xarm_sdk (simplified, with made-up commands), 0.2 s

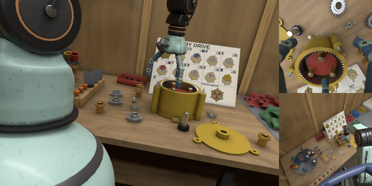R 367 -253 157, 0 1 -100, 88 47 0, 126, tips 0 -72 147, 61 35 147, -62 36 147. Base. Camera -333 -211 342, 93 7 -35, 12 -99 12
arm.set_servo_cartesian([367.1, -253.1, 157.0, 179.7, -0.3, 118.0])
arm.set_gripper_position(756)
arm.move_thumb(0.0, -72.0, 146.8)
arm.move_index(60.8, 35.4, 146.9)
arm.move_middle(-61.7, 35.7, 147.2)
base.move(0.0, 0.0, 0.0)

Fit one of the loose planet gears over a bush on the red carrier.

arm.set_servo_cartesian([359.1, -241.5, 158.0, 179.8, -0.4, 118.0])
arm.set_gripper_position(719)
arm.move_thumb(0.0, -69.0, 146.8)
arm.move_index(56.9, 33.3, 146.9)
arm.move_middle(-58.7, 33.7, 147.2)
